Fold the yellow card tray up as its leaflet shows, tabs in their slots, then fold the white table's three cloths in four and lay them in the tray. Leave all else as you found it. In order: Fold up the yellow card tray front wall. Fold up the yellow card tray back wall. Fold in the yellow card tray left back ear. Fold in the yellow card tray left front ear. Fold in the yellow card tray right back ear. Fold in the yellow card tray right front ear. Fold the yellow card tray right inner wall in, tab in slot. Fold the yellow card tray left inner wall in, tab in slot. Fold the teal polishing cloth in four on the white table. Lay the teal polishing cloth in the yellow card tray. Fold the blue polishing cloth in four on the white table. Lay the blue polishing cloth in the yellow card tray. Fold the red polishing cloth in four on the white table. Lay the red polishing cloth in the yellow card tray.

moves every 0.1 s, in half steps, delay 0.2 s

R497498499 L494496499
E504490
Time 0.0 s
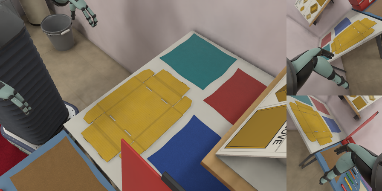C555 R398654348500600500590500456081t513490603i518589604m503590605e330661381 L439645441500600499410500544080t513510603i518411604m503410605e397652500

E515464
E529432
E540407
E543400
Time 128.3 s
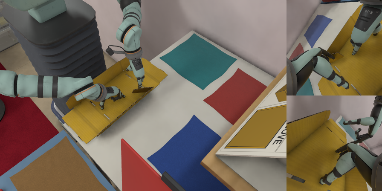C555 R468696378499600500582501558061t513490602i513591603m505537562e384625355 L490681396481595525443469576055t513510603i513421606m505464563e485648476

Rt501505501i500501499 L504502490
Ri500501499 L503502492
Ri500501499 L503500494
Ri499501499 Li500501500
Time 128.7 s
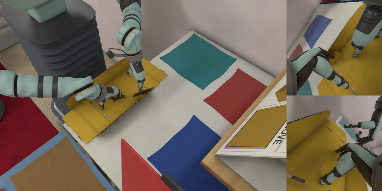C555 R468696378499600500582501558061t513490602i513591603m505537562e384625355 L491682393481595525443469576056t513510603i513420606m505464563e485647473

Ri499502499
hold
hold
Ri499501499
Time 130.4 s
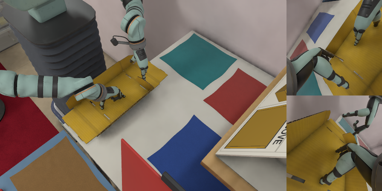C555 R468696378499600500582501558061t513490602i513591603m505537562e384625355 L494679407481595525443469576059t513510603i513413605m505464563e486650485

Ri500501499 L520492506
Ri500501499 L516480499t500496501i500502500
Ri500501499 L514474495i500504501
Ri499502499 L513474493t500486503i500515503m500500498
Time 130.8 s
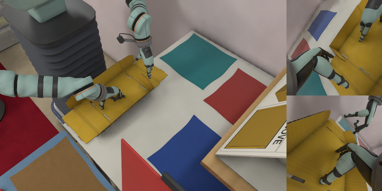C555 R469696378499600500582501558061t513489602i513590603m505537562e384625355 L499678409481595525443469576057t513509604i512414605m505464563e489649488

L513474493t500497500i500503499m500499500
L511476497499500499500t500498499i500501497
L493486513490504493500t500502497i500497495m500500501
Ri499501499 L473500529480510488500t500498495i500501493
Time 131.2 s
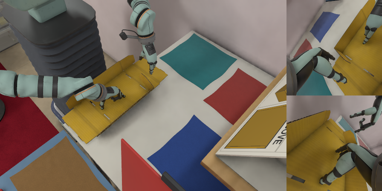C555 R469696378499600500582501558062t513489602i513591603m505537562e384625355 L502673408481595525443469576044t513500606i513424606m505463562e492647485

L463506539473512487500t500496494
L463508542473512487500t500492499i500506501m500500499
L464510541475512486500t501482499i501516499m501500497
Ri500501499 L463510539473514487500t500499496i500503494m501500500
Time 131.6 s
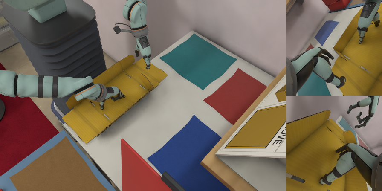C555 R468696378499600500582501558061t513490602i513591603m505537562e384625355 L497673414491599510446487583041t513498600i513424599m505464563e489651496

Ri500501499 L463508539473514487500t500503494i500498494m500500501
Ri500501499 L463508539473512487500t499506494i499495494
Ri500501499 L463510539473512487500t500500495i500500496
L463510539473512487500t500497495i500503497
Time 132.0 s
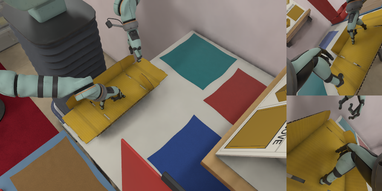C555 R469696378499600500582501558061t513489602i513590603m505537562e384625355 L489675422502600490455510589034t513493597i513430595m505464562e484654515

L463512539473512487500t500496496i500503498
Rt501505501i499501499 L464510538475512486500t500496497
Ri499501499 L477506525483508491500t500494499i501505499m500500499
Ri499502499 Lt500499500i500501500m501500500
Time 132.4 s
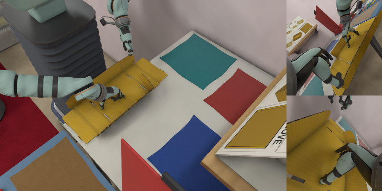C555 R469696378499600500582501558061t513489602i513590603m505537562e384625355 L481677430511595470465532588029t513490591i513432591m505463562e475653534

L500500500m500500501
Rt502505501i500502499 L501500499500500500500t500501500m500500501
hold
hold
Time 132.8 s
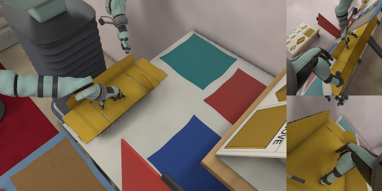C555 R469696378499600500582501558062t513489602i512591603m505537562e384625355 L479678432513593465468537587026t513488591i513434591m505463563e472651541

Ri500501499
Ri500501499 L500498500
Ri500501499
Ri500502499
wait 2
L501508496
L502520493
L503524492
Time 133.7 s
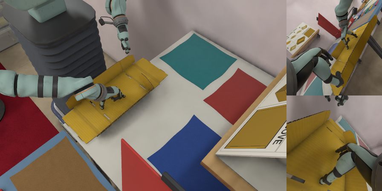C555 R469696378499600500582501558062t513489602i513591603m505537562e384625355 L479678432513593465468537587026t513488591i513434591m505463563e471651541

L503524492
Rt502505501 L503524492
L503524492
L503522492
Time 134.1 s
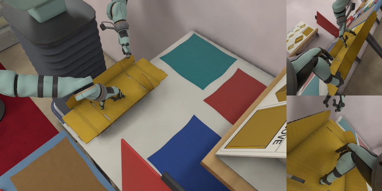C555 R469696378499600500582501558062t513489602i513591603m505537562e384625355 L480684430513593465468537587026t513488591i513434591m505463563e470653539

L504520490
L509508489
L513496487500502500500
L514492483503512500500
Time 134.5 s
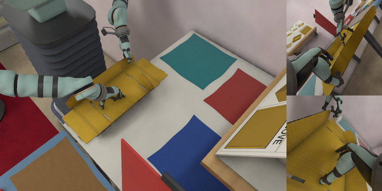C555 R469696378499600500582501558062t513489602i513591603m505537562e384625355 L481689428513593465468537587026t513488591i513434591m505463563e469654537

L514488480503524500500
L513488476501530501500
L510486470503532503500
Ri500502499 L506486469504532501500
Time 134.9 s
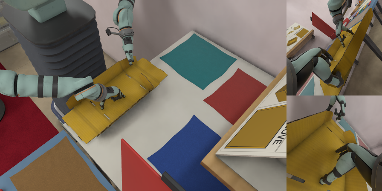C555 R469696378499600500582501558062t513489602i513591603m505537562e384625355 L484688424509593465479536591027t513488591i513434591m505463563e479651534

L502488467504532501500
L495488466504534501500
L489488466503534500500
L483492469503532500500
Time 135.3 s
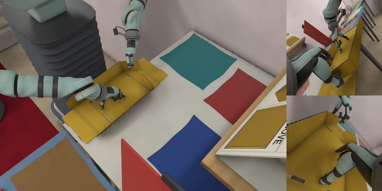C555 R469696378499600500582501558062t513489602i513591603m505537562e384625355 L484686417500594466501534594027t513488591i513434591m505463563e497641525

L478494471504532501500
L474494473504532501500
Ri499501499 L471496476503532500500
Ri499501499 L466498480503532500500
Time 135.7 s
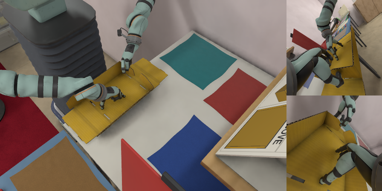C555 R469696378499600500582501558062t513489602i513591603m505537562e384625355 L480685410492595470524531592027t513488591i513434591m505463563e509629512

Ri499501499 L465500484504532499500
Ri499501499 L465502490504530499500
Ri499502499 L465504495504528499500
L467504498504526499500
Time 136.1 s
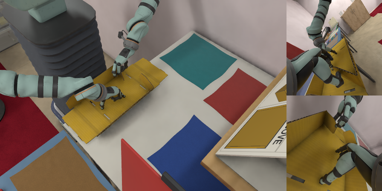C555 R469696378499600500582501558061t513489602i513590603m505537562e384625355 L473685406486596474546530584027t513488591i513434591m505463563e517615495

L470504501503524500500
L474504505503522500500
L477504508504520499500
Ri500501499 L482502507503516497500
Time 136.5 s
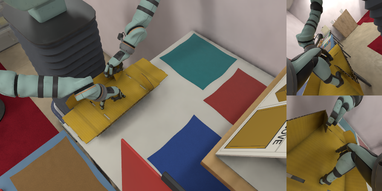C555 R469696378499600500582501558062t513489602i513591603m505537562e384625355 L466687406482596478561528574027t513488591i513434591m505463563e516600476

L484502507501512499500
Ri500500499
hold
Ri499501499 L499498501
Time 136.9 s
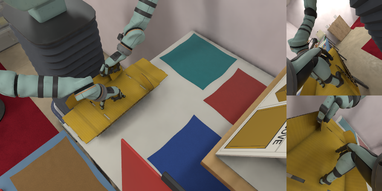C555 R469696378499600500582501558061t513490602i513591603m505537562e384625355 L463688407481597482569526567026t513488591i513434591m505463563e513594467

Ri499501499 L499498501500502500500
Ri499501499
hold
hold
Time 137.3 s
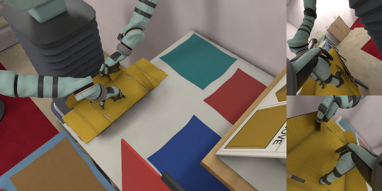C555 R469695378499600500582501558061t513490602i513590603m505537562e384625355 L463688407481597482570526567026t513488591i513434591m505463563e513594466

Ri500501499
Ri500501499
Ri500501499 L501498499500496500500
Ri500501499 L510494496499490501500
Ri499502499 L520492495499482501500
L530490493499474501500
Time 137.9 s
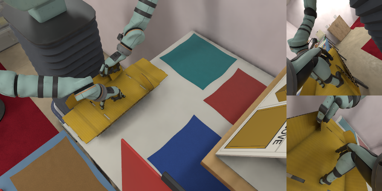C555 R469695378499600500582501558061t513490602i513590603m505537562e384625355 L463687407481597482568526568026t513488591i513434591m505463563e513594467

L535490496497470503500
Ri499501499 L538490502496466504500
L539490509496464501500
L544492516496464501500
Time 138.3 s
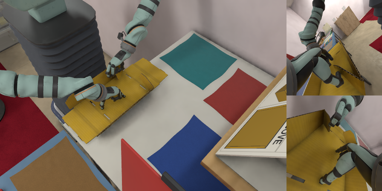C555 R469696378499600500582501558062t513490602i513591603m505537562e384625355 L470686405484596477553528580026t513488591i513434591m505463563e517602480

R497506500 L542496520496464501500
R497496500i500501499 L534498520494466500500
R499484501i500501499 L527500522496470499500
R499474501 L518500521496474499500
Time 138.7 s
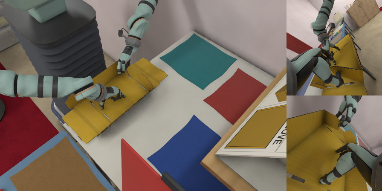C555 R468695378499600500582501558060t513491602i512591603m505537562e384625355 L479684409489595472530530591026t513488591i513434591m505463563e513623505

R497466500500504500500t499498501i500501500 L510494519497480500500t500502500i500497500
R496456499500512503500t498497501i500501500 L504480513504490499500
R494450497500518503500t498496500 L500466506509500497500t500503501i500496501
R493450496499522504500 L500460500509504497500t500503502i500497502
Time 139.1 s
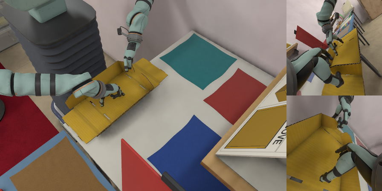C555 R468690378499600500583501555058t514492604i512589604m505537562e383623353 L483684413495595469514531594028t513489591i513432591m505463563e506633517

R493450496499522504500 L500460500510502499500t500503502i500497503
R494450494499522504500 L500460500510502499500t500504503i500497503
R494456491499524504500 L500464497510504499500t500504504i500497504
R495474480498528507500 L500478486510502499500t500504504i500497504
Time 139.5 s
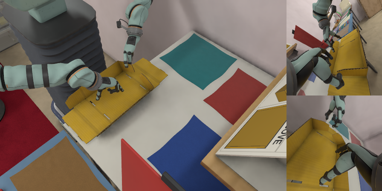C555 R467679377496600499591504541061t513489603i512589604m505537562e381615349 L484676414496597476516524596034t513492593i513428594m505463563e510627516

R492492469500530508500 L499492473510500499500
R493498465501532510500 L499498470509500497500t500503504i500497504
R493498462501532510500 L499498470507500499500i500497504
R493498462500532508500 L499498470507500499500t500503505i500496505
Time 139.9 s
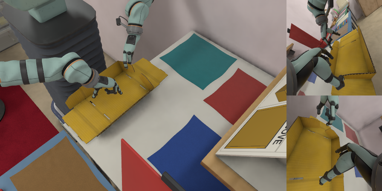C555 R466675371491600500598509520061t513489603i512589604m505537562e379610347 L484672410497599484517517597040t513497597i513424598m505463563e513623509

R493498465501532507500 L499496470507500499500t500502503i500498503
R495498466501532507500 L499496470507498499500t502504504i500497503
R495498463500532508500 L499496470507498499500t500503503
R493498465501530510500 L499498470507500499500t501505502i500496501
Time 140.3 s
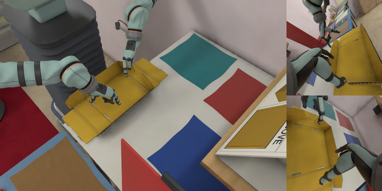C555 R465675363485599505599516496061t513489603i512589604m505537562e379609346 L485672403498599489517511598046t513500602i513420604m505463563e514622500

R493498465501530510500 L499498470507500499500t499503501i500498501
R495498463500532508500 L500496472506500497500t499504500i500496500
R493498465500532508500 L500496472506500497500
R493498465500532508500 L499498473509498497500t500504499i500497499
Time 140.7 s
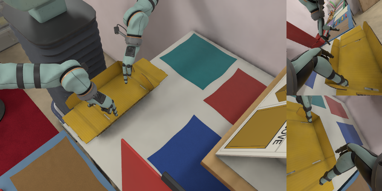C555 R464675355479597510593523473061t513489603i512589604m505537562e380607346 L485673396499600495517505598054t513506605i513415605m505463563e514621491

R493498465500532508500 L499502476507498499500i500497499
R493498465501532510500 L499520487
R495498469500528508500 L497536497
R497498483499514504500 L500542503
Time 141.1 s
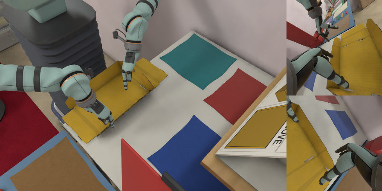C555 R462675346476596517582529451061t513489603i512589604m505537562e382605346 L485674390500600500516500599060t513510603i513411604m505463563e512620483

R499496499499504501500 L500542503
L500542503
L499542501
L497542503
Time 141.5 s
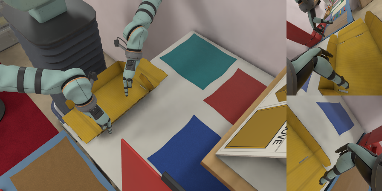C555 R462675343475595519576532443061t513489603i512589604m505537562e383605346 L485684390500600500516500599060t513510603i513411604m505463563e509624482

L500536503
L499522501
L499510501
L500506503
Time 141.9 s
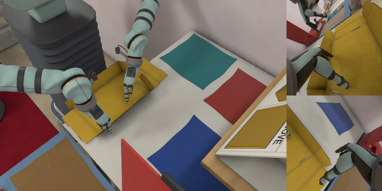C555 R462675343475595519576532443061t513489603i512589604m505537562e383605346 L485693390499600500516500599060t513510603i513411604m505463563e506629482

L499506501
L499506501
L499504501
L497504503
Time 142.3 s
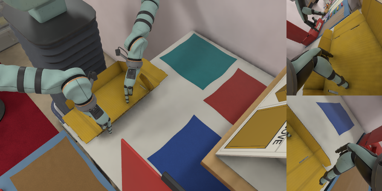C555 R462675343475595519576532443061t513489603i512589604m505537562e383605346 L485695390500600500516500599060t513510603i513411604m505463563e506630482

L497506503
L500510503
R500498500 L500510503
L499510504
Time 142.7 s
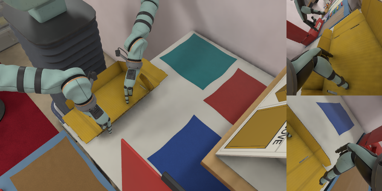C555 R462675343475595519576531443061t513489603i512589604m505537562e383605346 L485696390500600500516500599061t512511603i512410604m505463563e505631482

hold
Li502501501
hold
R497500503
R493512507 Lt501498501
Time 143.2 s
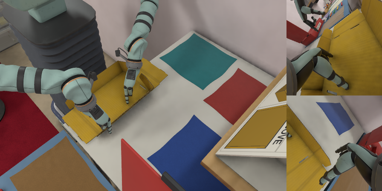C555 R462675343475595519576532443061t513489603i512589604m505537562e384605346 L485696390500600500516500599062t512512603i512411604m505463563e505631482

R489524511
R488528514
R488530514
R487528513 Lt501497501
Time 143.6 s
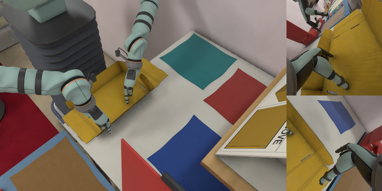C555 R460679345475595519576531443061t513489603i512589604m505537562e383607347 L485696390500600500516500599061t512511603i513411604m505463563e505631482

R487524513 Li501501501
R487508513
R486494514
R483488517 Lt502497501
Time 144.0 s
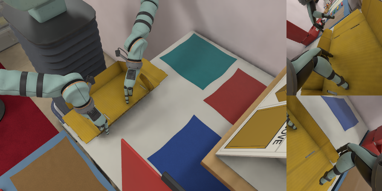C555 R458685348475595519576532443061t513489603i512589604m505537562e381610347 L485696390500600500516500599061t512511603i513411604m505463563e505631482

R480486520
R480486525i501500500
R485486528e492486494
R491486531
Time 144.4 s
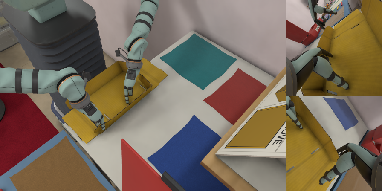C555 R454683351475595519576531443061t513489603i512589604m505537562e378609346 L485696390500600500516500599062t513511603i513410603m505463563e505631482

R494486534 Lt502496501i502503501
R500488534
R505490534
R509490533
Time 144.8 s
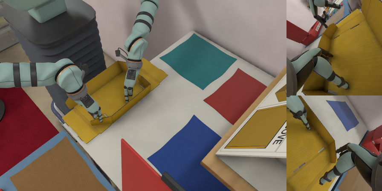C555 R452681358475595519576531443060t513489603i513588604m505537562e376607345 L485696390500600500516500599062t513511603i513410603m505463563e505631482

R514492531
R519496529 Lt502495502
R522498526i500503499 Li501504501
R525498523
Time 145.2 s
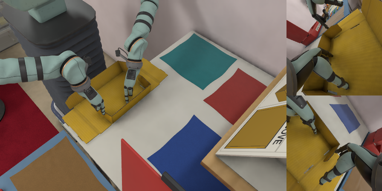C555 R454680365475595519576531443060t513489603i513587604m505537562e379607346 L485696390500600500516500599062t513512603i513410603m505463563e505631482

R527500519i501503499
R527502513 Lt501495501i501506502
R527504510 Li501507502
R527504507 Li501509503
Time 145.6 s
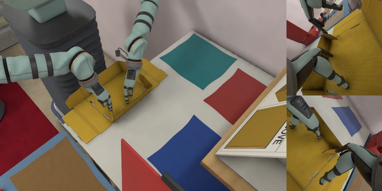C555 R460680369475595519576532443061t513489603i512590603m505537562e385608348 L485696390500600500516500599061t513511603i513410603m505463563e505631482

R525504503 Lt502494501i501511503
R523504500i501500500 Li501512503
R518504496 Li501513503
R514504495 Li501514503
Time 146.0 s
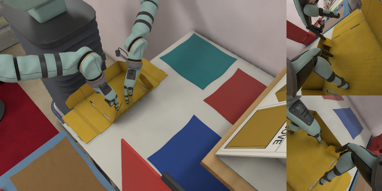C555 R466681370475595519576532443061t513489603i513590604m505537562e391610350 L485696390500600500516500599061t513511603i513411603m505463563e505631482

R511502497 Li501515504
R507500499i500503499 Lt501495500
L499512504t501496500i501514503
hold
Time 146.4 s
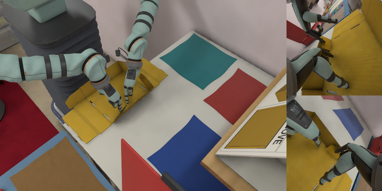C555 R469682370475595519576532443060t513489603i514587605m505537562e394611352 L485695390500600500516500599059t513510603i513413604m505463563e505631482

Ri499503499 Lt501496501
Lt501495501
hold
hold
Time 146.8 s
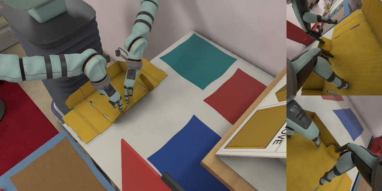C555 R469682369475595519576532443061t513489603i513590604m505537562e394611352 L485695390500600499516501599059t513510602i513414604m505463563e505631482

R491496503
R483492505
R476490504i499500500
R470488501
